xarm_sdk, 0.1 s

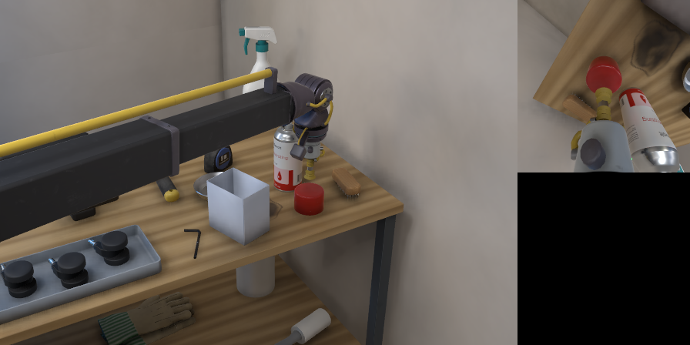R 400 -971 76, 0 0 -100, 56 83 0, 40. Camera -628 -309 794, 77 -40 -50, -47 -88 -1
arm.set_servo_cartesian([400.1, -970.8, 76.4, -179.8, -0.1, 145.7])
arm.set_gripper_position(850)

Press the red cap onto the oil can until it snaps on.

arm.set_servo_cartesian([400.8, -970.1, 72.8, -179.7, -0.2, 145.8])
